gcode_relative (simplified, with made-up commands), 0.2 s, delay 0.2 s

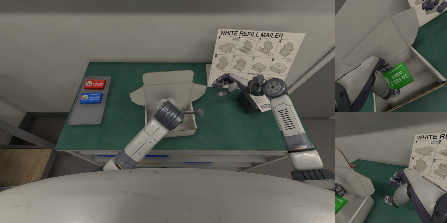R 546 -227 952, -3 71 -70, 98 14 10, 34, tips 15 23 125, 21 71 125, 4 71 125, -13 72 122, -27 74 109. L 431 -9 904, 0 0 -100, -100 -9 0, 60, tips 15 -8 124, 21 -83 125, 4 -83 125, -13 -84 121, -28 -80 109. Base. Head 0 60. Camera 116 1 1485, 50 0 -87, 0 -100 0

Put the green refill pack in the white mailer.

T1 G91 G1 X0.0 Y0.0 Z0.0 A0.0 B0.0 C0.0 S33.4
T2 G91 G1 X0.7 Y0.8 Z-34.7 A0.0 B0.0 C0.0 S45.0
